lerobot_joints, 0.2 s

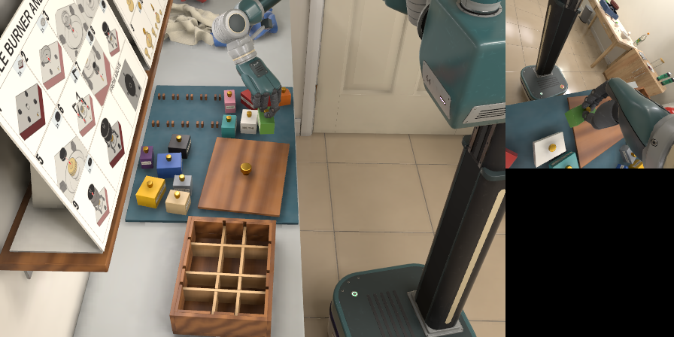R joints 74 68 -87 101 120 -80 -96, 401 -233 124, -1 2 -100, -54 84 3, 3, tips 15 36 124, 24 53 125, 6 57 126, -10 40 58, -20 38 56. Torso joints 744. Base. Camera 648 893 1043, -13 -70 -70, -98 19 0
{"j1.pos": 73.5, "j2.pos": 68.0, "j3.pos": -87.4, "j4.pos": 101.5, "j5.pos": 120.3, "j6.pos": -80.4, "j7.pos": -95.9, "grip.pos": 4, "thumb_x.pos": 14.6, "thumb_y.pos": 36.4, "thumb_z.pos": 123.8, "index_x.pos": 24.1, "index_y.pos": 53.2, "index_z.pos": 125.3, "middle_x.pos": 5.7, "middle_y.pos": 56.6, "middle_z.pos": 125.6, "ring_x.pos": -9.8, "ring_y.pos": 40.5, "ring_z.pos": 58.4, "little_x.pos": -20.4, "little_y.pos": 37.9, "little_z.pos": 55.7, "t1.pos": 743.7, "forward.pos": 0.0, "left.pos": 0.0, "turn_left.pos": 0.0}

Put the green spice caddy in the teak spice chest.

{"j1.pos": 75.2, "j2.pos": 60.8, "j3.pos": -88.2, "j4.pos": 100.9, "j5.pos": 119.8, "j6.pos": -76.7, "j7.pos": -88.5, "grip.pos": 0, "thumb_x.pos": 16.1, "thumb_y.pos": 49.0, "thumb_z.pos": 120.0, "index_x.pos": 21.7, "index_y.pos": 46.6, "index_z.pos": 122.4, "middle_x.pos": 5.4, "middle_y.pos": 49.9, "middle_z.pos": 122.3, "ring_x.pos": -9.9, "ring_y.pos": 40.1, "ring_z.pos": 57.9, "little_x.pos": -19.7, "little_y.pos": 37.9, "little_z.pos": 56.1, "t1.pos": 742.3, "forward.pos": -0.1, "left.pos": 0.0, "turn_left.pos": 0.0}
